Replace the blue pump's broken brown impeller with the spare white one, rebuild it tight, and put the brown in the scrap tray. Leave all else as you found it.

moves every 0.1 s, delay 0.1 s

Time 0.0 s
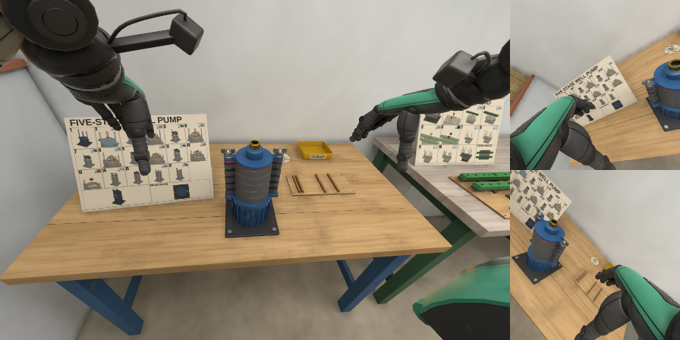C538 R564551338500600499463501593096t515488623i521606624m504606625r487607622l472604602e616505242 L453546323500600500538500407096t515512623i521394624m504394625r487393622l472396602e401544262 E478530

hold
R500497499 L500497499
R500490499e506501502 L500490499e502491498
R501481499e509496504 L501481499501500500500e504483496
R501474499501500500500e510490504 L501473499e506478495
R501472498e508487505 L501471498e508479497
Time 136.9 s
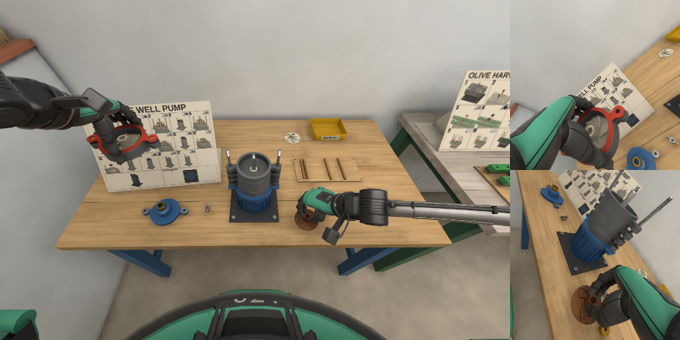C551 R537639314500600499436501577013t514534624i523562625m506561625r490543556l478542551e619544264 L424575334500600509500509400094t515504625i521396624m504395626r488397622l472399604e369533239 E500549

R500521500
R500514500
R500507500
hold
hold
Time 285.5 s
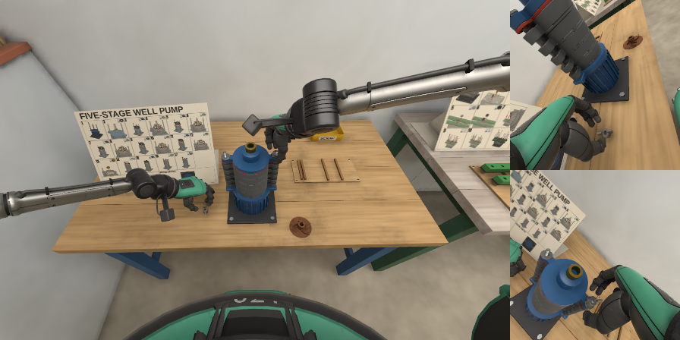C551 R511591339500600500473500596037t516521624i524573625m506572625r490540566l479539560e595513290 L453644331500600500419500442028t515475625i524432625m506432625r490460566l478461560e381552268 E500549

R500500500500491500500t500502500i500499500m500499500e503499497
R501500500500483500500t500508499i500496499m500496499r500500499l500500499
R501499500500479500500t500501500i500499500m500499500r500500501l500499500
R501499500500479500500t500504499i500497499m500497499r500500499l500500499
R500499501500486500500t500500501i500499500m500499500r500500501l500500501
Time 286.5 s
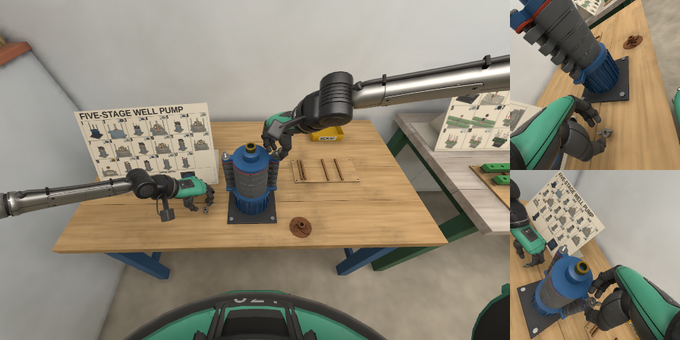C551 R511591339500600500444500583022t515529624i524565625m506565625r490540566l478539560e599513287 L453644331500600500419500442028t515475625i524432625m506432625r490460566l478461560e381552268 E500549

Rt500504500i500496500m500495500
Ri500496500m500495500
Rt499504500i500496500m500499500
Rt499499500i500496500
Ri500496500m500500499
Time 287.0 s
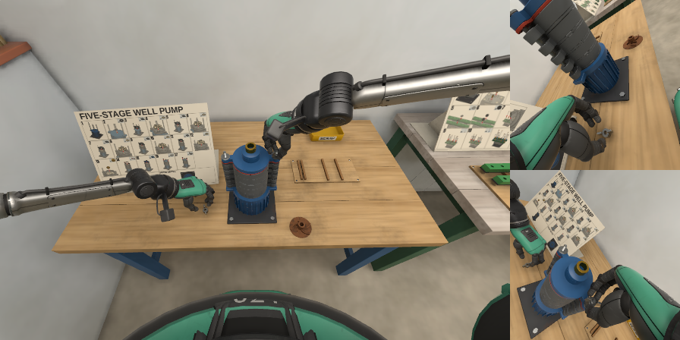C551 R511591339500600500445500583013t515532625i524559625m506560626r490540566l478539560e599513287 L453644331500600500419500442028t515475625i524432625m506432625r490460566l478461560e381552268 E500549

Ri500496500
Rt500504499i500499500m500497499l500500499
Rt501510498i499498499m500495499r500500498l501500498
Rr500500497l501500497
Rt501510497i499496498m500495498r500500497
Rt501511497i499495498m499494497r500500497l501500497
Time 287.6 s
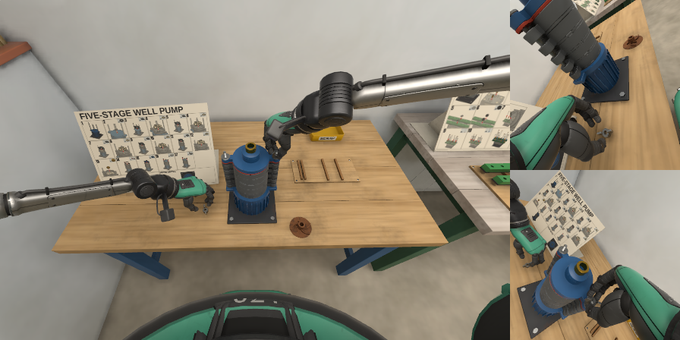C551 R511591339500600500445500583010t515533624i524557625m506560626r490540565l479539558e599513287 L453644331500600500419500442028t515475625i524432625m506432625r490460566l478461560e381552268 E500549

Rm499493497r500500497
Rr500500497l501500498
Rt500512496i499495498m500493497r500500497l500500498
R500500500500502500500l500500498
R500500499500512500500r500501497l500500498e495497503
R500500499500522500500
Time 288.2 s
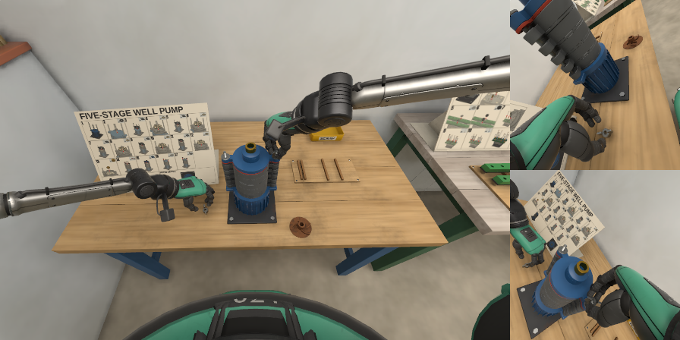C551 R511591339500600500447500585009t515534624i524556625m506559625r490540559l479539554e599513287 L453644331500600500419500442028t515475625i524432625m506432625r490460566l478461560e381552268 E500549

R500500500500528500500r500501498l500501498
R500500500500530500500t502513496m499491496
R500500500500530500500t503511497i499496499r499501498e480496513
R500500500500530500500t504510497m500492496l500501499
R500500499500530500500r499501499
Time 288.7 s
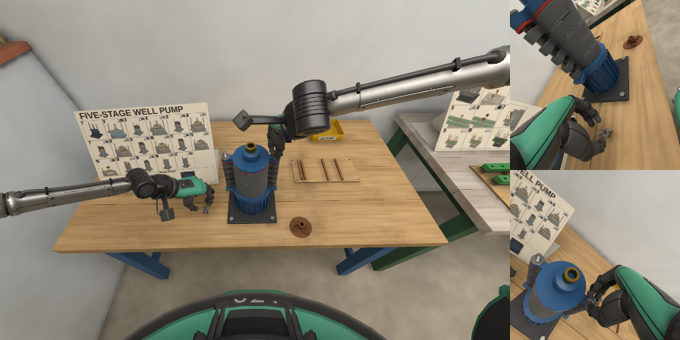C551 R511591339500600500498500600009t513534624i524556625m506560626r490542556l479540551e590512293 L453644331500600500419500442028t515475625i524432625m506432625r490460566l478461560e381552268 E500549

R500500499500530500500r500502499l500501500
R500500499500530500500t504512496i499495498m499491496l500501500e473500513
R500500499499528500500t504513496m499490496
R500500499499518499500t504511497
Rt504509497i499496498m500491496
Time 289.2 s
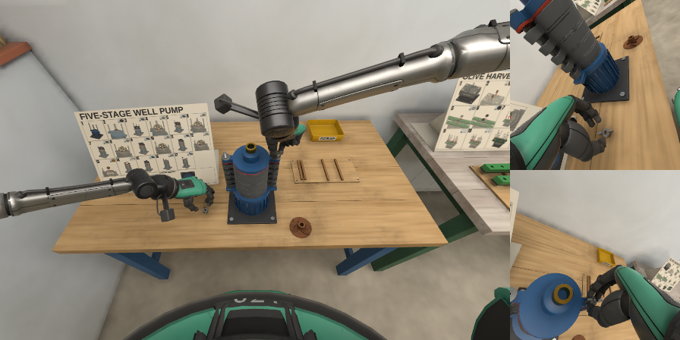C551 R511592339500600500544500590008t513535624i524556625m506560625r490543556l478542551e579512299 L453644331500600500419500442028t515475625i524432625m506432625r490460566l478461560e381552268 E500549

Rt504511497m500490496
Rt504513496i498494498m499489495
Rt503510497i498495499m499492497
Rt501503499i499498500m500497499
Rt500499500i501500500m501501500
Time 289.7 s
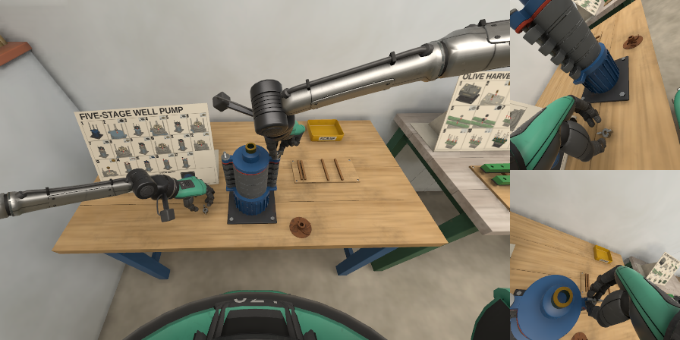C551 R511592339500600500545500589009t514535624i524557625m506560626r490543556l478542551e578512299 L453644331500600500419500442028t515475625i524432625m506432625r490460566l478461560e381552268 E500549

Rt500498500i501501499m501501500
Rt500498500i500502499m500502500
Rt500497500i499502500m500502500
Rt500494500i500507500m500506499r500499501l500499501
Rt501495500i499508500r500499502
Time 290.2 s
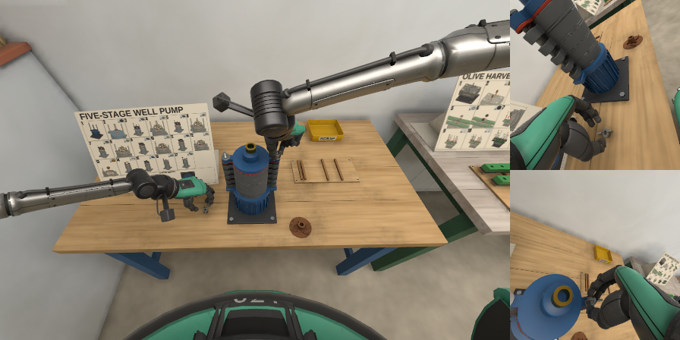C551 R511592339500600500544500590015t514531624i524560625m507563626r490543556l478542551e578512299 L453644331500600500419500442028t515475625i524432625m506432625r490460566l478461560e381552268 E500549

Ri499507500r500498506l501498505
Rt501498500m500501500r500499504l501499504
Ri500501501r500499507l501499506
Rr500499505
Ri500499500r500498503l500499503
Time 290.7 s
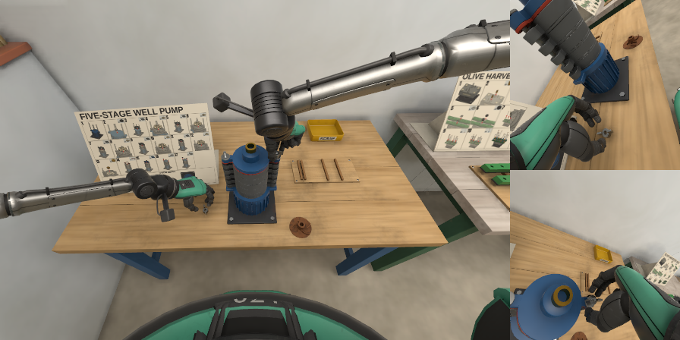C551 R511592339500600500544500590027t515527624i524568626m507568625r490541564l479539558e578512299 L453644331500600500419500442028t515475625i524432625m506432625r490460566l478461560e381552268 E500549

Rr500500502
Rr500500501l500500501
R500499500 L500500500500501500500
R500495500 L500502500500507500500
R500488500 L501504500500513500500
R500478499 L501508501500519500500
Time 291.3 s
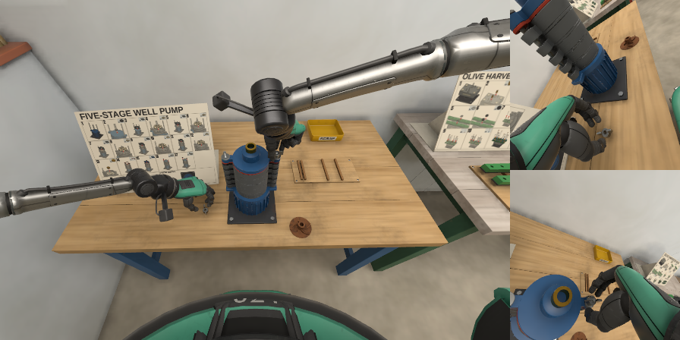C551 R511591339500600500544500590026t515527624i523567625m507568625r490540566l478539559e578512299 L453645331500600500415500447028t515475625i524432625m506432625r490460566l478461560e381552268 E500549

R502471499500499501500e506486492 L502510501500521500500
R511470497500496501500e518485486 L502513500500516500500
R522475495500491500500t500496500i500504500m500503500e531489480 L501515500
R539486491500485500500e550498469 L500514499500502500500
R550497489500480500500 L501509500t500497500i500503500m500502501
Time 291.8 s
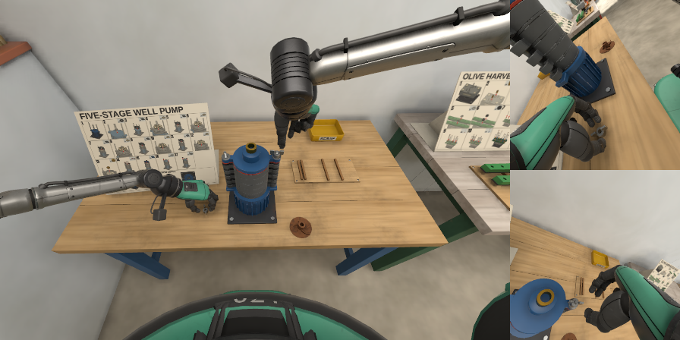C551 R517578338500600500536500593030t515525624i524569625m507569625r490540566l478539559e586506293 L453651331500600500405500468028t515475625i524432625m506432625r490460566l478461560e385557272 E500549

R550511486500477500500 L501504500t500494500i500505500m500504501
R540524484500475500500 L500501500i500505500m500504500
R523539482500475500500 Lt500495500i500505500m500506500
R509551481500475500500 Lt500495500i500505500m500506500
R501558480500475499500e517536485 Lt500495500i500505500m500505500
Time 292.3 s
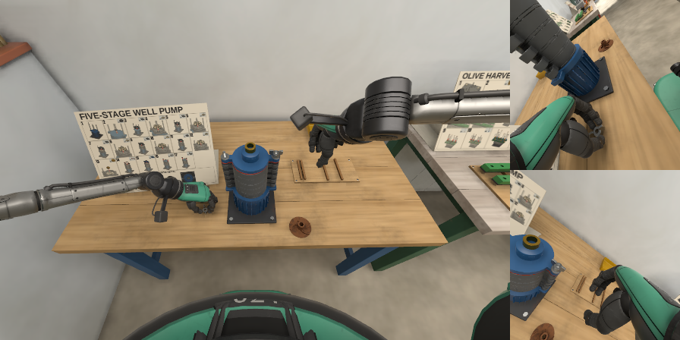C551 R536589330500600500496500600033t514523624i524571625m507571625r490540566l478539559e612517273 L453653331500600500405500469015t515468625i524438626m506438626r490460566l478461560e385558273 E500549

R499560480500475499500e512537487 Lt500497500i500506500m500501500
R499561480500476500500e510536488 Lt500498499i500501499m500502499
R499561480500476501500e505532491 Lt500493498i499503499m500505498r500500499l500500499
R499561481500476500500e503529494 Lt501487496i499504498m500507497r500500497l501500497
R499559482500478500500e499524500 Lt501488497
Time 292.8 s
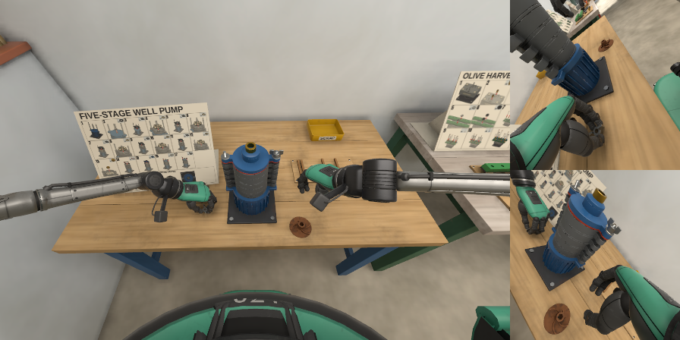C551 R535622319500600500450501587033t514523624i524571625m507571625r490540566l478539559e618537266 L453653331500600500405500469010t515466625i524442625m506440626r490460565l479461559e385558272 E500549

R499553487500483500500e495520506 Lr500500497l501499497
R499545491500489501500e493517509 Lr500500497l501500497
R499531496500494501500 Lr500500497
R500519498 Lr500500497l500500498
R500508500 L500500500
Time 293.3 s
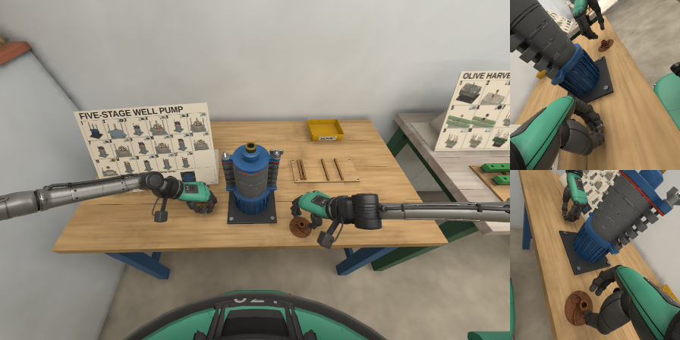C551 R535641314500600499435500576033t514523624i524571625m507571625r490540566l478539559e616544269 L453653331500600500405500469009t516465625i524443625m506440626r491460561l479461555e386558272 E500549

R500502500 Lr500500497l500500498
hold
Lt500490497r500499498l500499498
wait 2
Lr499499499l500499499
R500500500 L500499500
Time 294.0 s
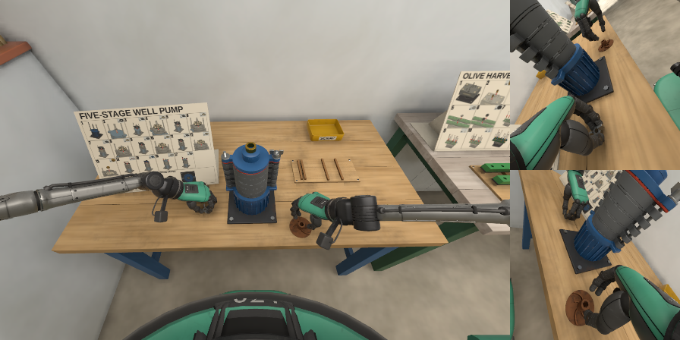C551 R535642314500600500435500576033t514523624i524571625m507571625r490540566l478539559e616545270 L453653331500600500405500469009t516465625i524443625m506440626r491459557l479459552e386558272 E500549

L500496500
L500490500r500498499
L500480500
L500470500
L500458500500496500500
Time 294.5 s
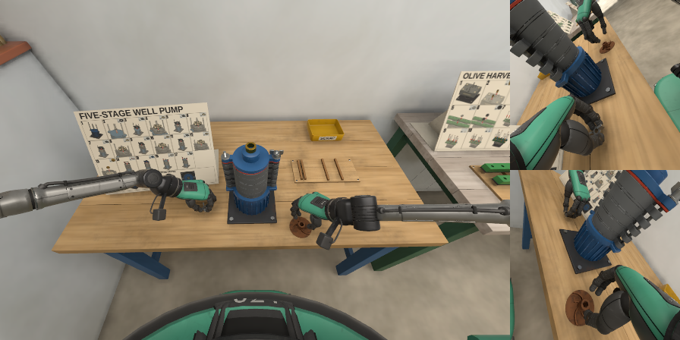C551 R535642314500600499435500576033t514523624i524571625m507571625r490540566l478539559e616545269 L453647331500600500405500469009t516465625i524443625m506440626r490457556l478458551e383555271 E500549

L500450500500490500500t500489496m500507497
L500442500500482500500t500488496e484471484
L500438500500475500500t500487496i499504499m499508497
L501434500499471500500t500486495i499505498m499509496
L501434500499468500500
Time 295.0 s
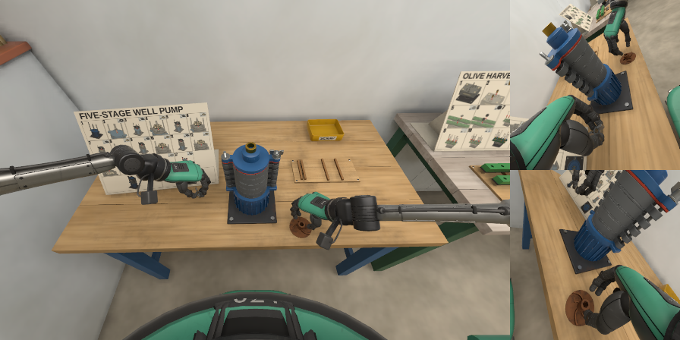C551 R535642314500600500435500576033t514523624i524571625m507571625r490540566l478539559e616545270 L453623331500600501415500448009t516465624i524443625m506440626r490457556l478458551e377544264 E500549

L501433501499467500500
L502435502499467500500
L508442504499467501500
L518452507499467501500e512488531
L534469513500468501500e526492553
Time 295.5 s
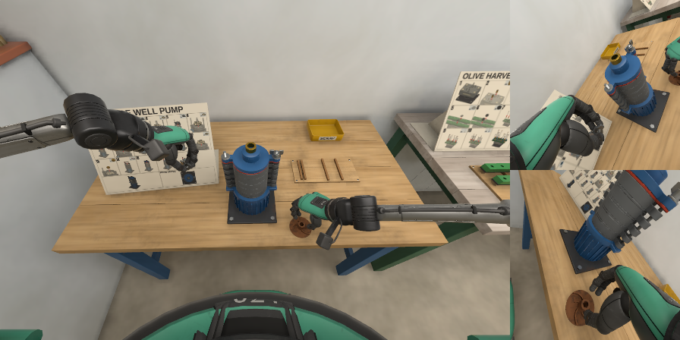C551 R535642315500600500435500576033t514523624i524571625m507571625r490540566l478539559e616545270 L455588332500600500461500408008t516465624i524443625m506440626r490457556l478458551e376535264 E500549

L547484517500469501500e542497568
L550497518499473500500e551501566
L543505515499478500500
L527507509500486500500
L513507503500493501500
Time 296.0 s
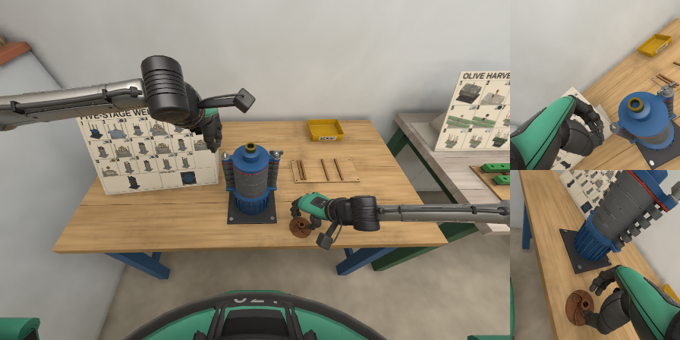C551 R535643314500600499435500576033t514523624i524571625m507571625r490540566l478539559e615545269 L474582339500600500504500400008t516465624i524443625m506440626r490457556l478458551e393535287 E500549

L503504500
L500502499500500500500
hold
hold
hold
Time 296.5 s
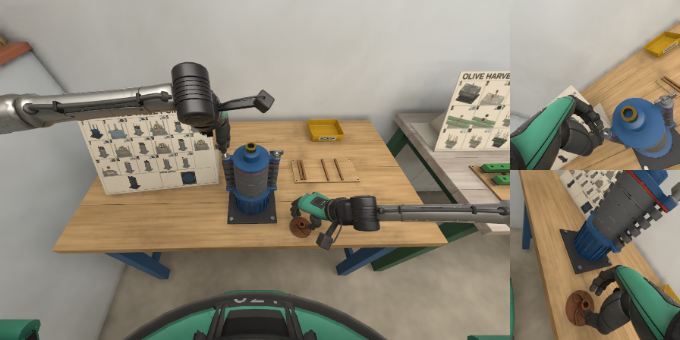C551 R535643314500600500435500576033t514523624i524571625m507571625r490540566l478539559e616545270 L478584340500600500510500401008t516465624i524443625m506440626r490457556l478458551e397536291 E500549

L501500500
L502501500
L502502500
L501504499
L500505499
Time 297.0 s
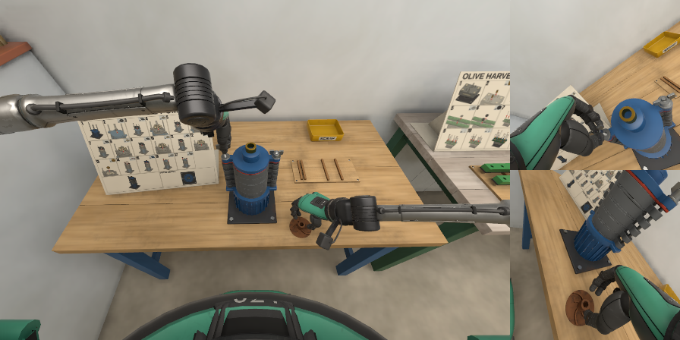C551 R535643314500600500435500576033t514523624i524571625m507571625r490540566l478539559e616545270 L478585340500600500510500401008t516465624i524443625m506440626r490457556l478458551e398536292 E500549

L500505499
L500505500
L500505500
L500505500
L500505500
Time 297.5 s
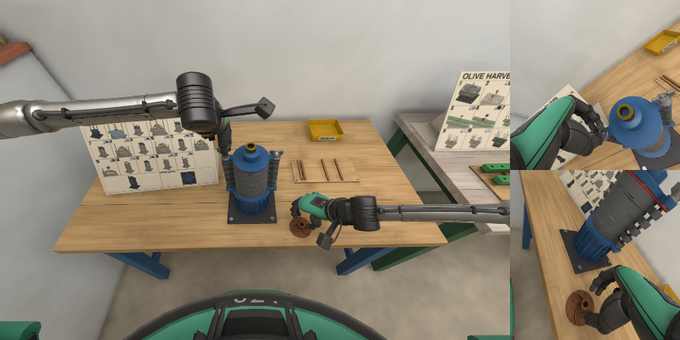C551 R535643314500600500435500576033t514523624i524571625m507571625r490540566l478539559e616545270 L478588340500600500510500400008t516465624i524443625m506440626r490457556l478458551e398538291 E500549

L500505500
L500505500
L500505500
L500505500
L500499500
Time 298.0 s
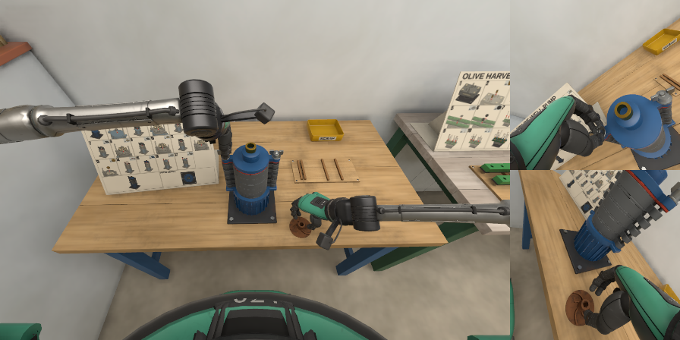C551 R535643315500600500435500576033t514523624i524571625m507571625r490540566l478539559e616545270 L478590340500600501510501400008t516465624i524444624m506440625r490457556l478458551e398539292 E500549

hold
hold
hold
Lt499486495i499503499
hold
L500500500500511500500
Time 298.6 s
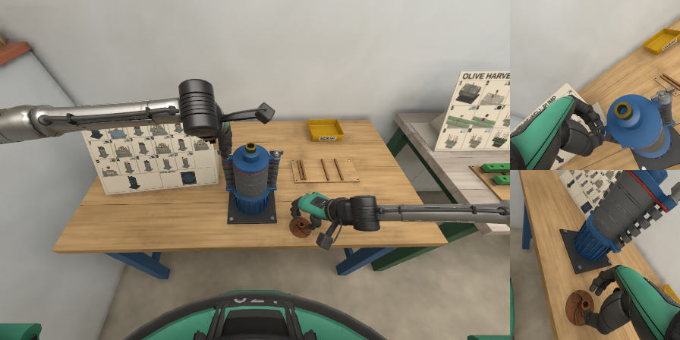C551 R535643314500600500435500576033t514523624i524571625m507571625r490540566l478539559e616545270 L478590340500600500510500400008t516465624i524444625m506440625r490457556l478458551e398539291 E500549

L499501500499535500500
L499501499499552499500
L498501500500554499500e474492475
L498501500501550499500
L499500501501534499500
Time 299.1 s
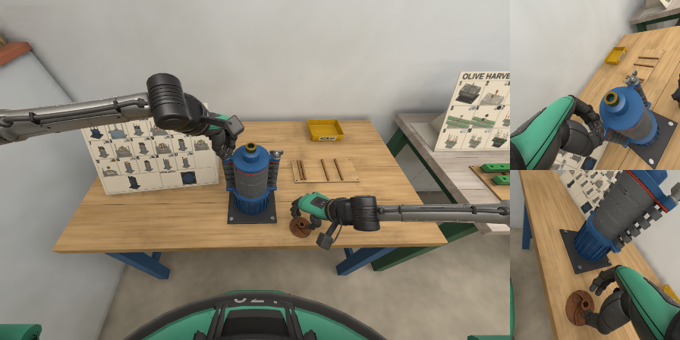C551 R535643315500600500435500576033t514523624i524571625m507571625r490540566l478539559e616545270 L478590340499600499453499412008t516465624i524443625m506440625r490457556l478458551e389538283 E500549

L500500502500515498500
hold
hold
L500500500500500500500
Lt497485495
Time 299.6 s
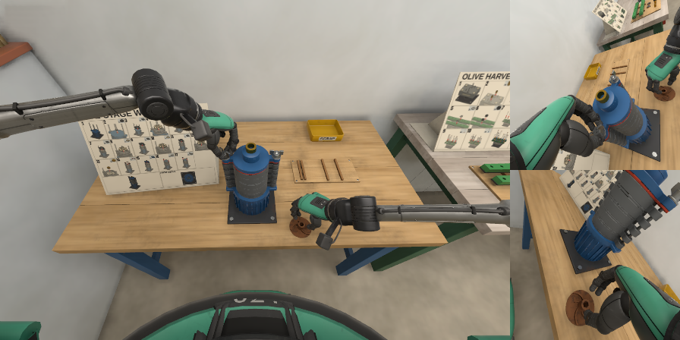C551 R535643315500600500435500576033t514523624i524571625m507571625r490540566l478539559e616545270 L478590340500600500429501430008t516465624i524443625m506441625r490457556l478458551e387537281 E500549

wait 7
Lt498492498i499502500m500504499
Lt500499500i500501500m500501500
L500500500t500501500i500499500m500499500
Lt500501500i500498500m500498500
Lt500502500i500497500m500498500
Lt500502500i500497500m500497500
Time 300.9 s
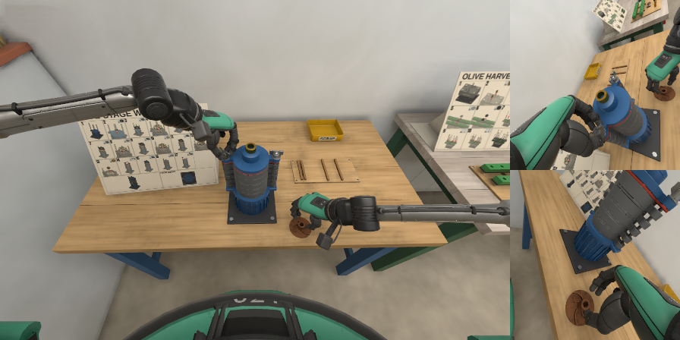C551 R535643315500600500435500576033t514523624i524571625m507571625r490540566l478539559e616545270 L478590340500600500429500430013t516468625i524442625m506439625r490457556l478458551e387537281 E500549

Lt499508500i500491500m500493500r500501502l500501501
Lt499510500i500488501m500490500r500502506l500502505
Lr500501504l500501504
Li500495500r500501502l500501503
Lr500502504l500500502
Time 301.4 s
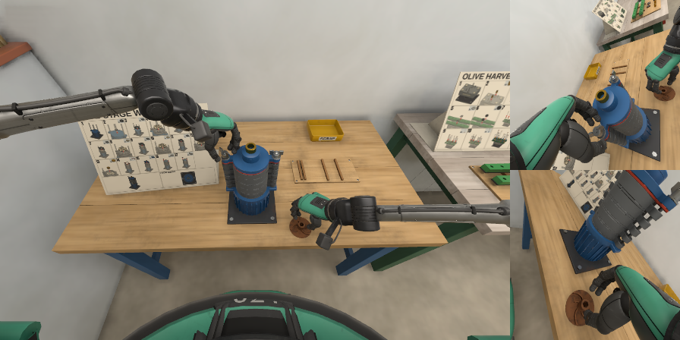C551 R535643315500600500435500576033t514523624i524571625m507571625r490540566l478539559e616545270 L478590340500600500429500430034t515478625i524429626m506429625r490459561l478460555e387537281 E500549

Li500499500
Li500499500l501500502
Lr500500502
Ll500500502
Lr500499501l500500502
Lr500499501
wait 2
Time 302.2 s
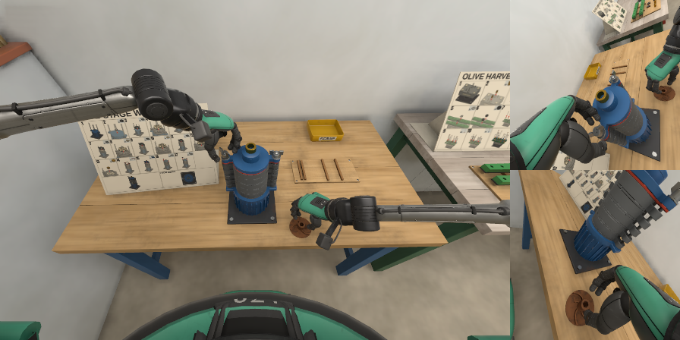C551 R535643315500600500435500576033t514523624i524571625m507571625r490540566l478539559e616545270 L478590340500600500429500430036t515479625i524428625m506428626r490460566l478460559e387537281 E500549

L501501509500498500500
L503501518500497500500
L503501520500496500500
L503500515500495500500
L505500511500495500500
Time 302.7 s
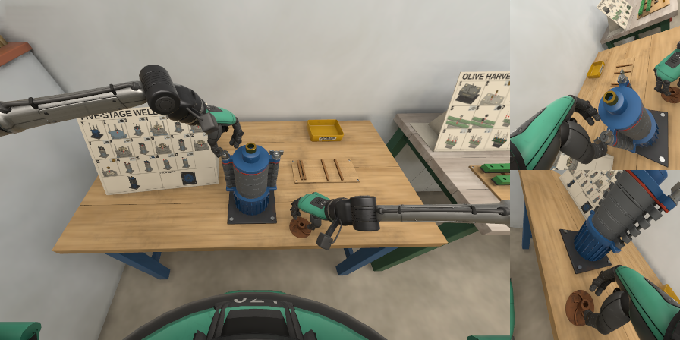C551 R535643314500600500435500576033t514523624i524571625m507571625r490540566l478539559e616545270 L478590346500600500432500427038t515481625i524428625m506428626r490460566l478460559e389537284 E500549

L508500509500495500500t500496499
L510500507501495500500t500493499
L512500503501495500500t501491499
L513499498500496500500t504490499
L512499494500496500500t506491499
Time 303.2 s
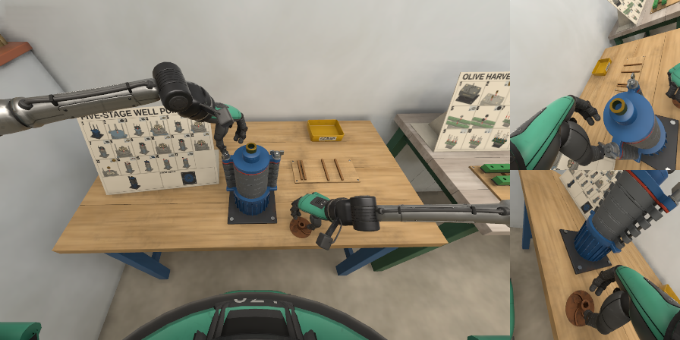C551 R535643314500600499435500576033t514523624i524571625m507571625r490540566l478539559e616545270 L482590349500600500438500421039t510481624i524428625m506428626r490460566l478460559e393538287 E500549

L509500489500495500500t508494500
L505500487500495500500t507497500
L501500486500495500500t508500500
L497501487500495500500t507504501
L492501489500495500500t505506501
